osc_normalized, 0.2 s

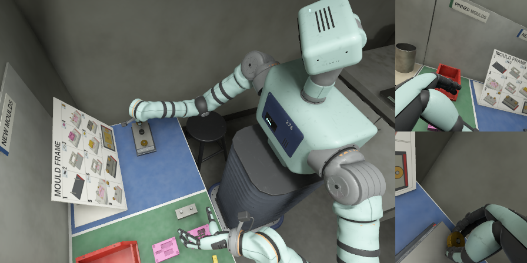R 524 -379 866, 1 1 -100, 8 -100 -1, 21, tips 12 21 104, 20 54 106, 5 55 105. L 439 165 1029, 21 -87 -44, -94 -30 15, 81, tips 13 10 103, 18 -89 104, 3 -89 105. Base. Camera 512 308 1682, -23 -54 -81, -94 34 4

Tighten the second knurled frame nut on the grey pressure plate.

[-0.003, 0.004, 0.000, 0.004, -0.003, -0.478, 0.84, -0.001, -0.011, 0.002, 0.000, 0.000, 0.000, 0.000, 0.000, 0.000, 0.000, 0.002, 0.000, 0.000, 0.000, 0.000, -1.00, 0.000, 0.000, 0.000, 0.000, 0.000, 0.000, 0.000, 0.000, 0.000, 0.000, 0.000, 0.000]
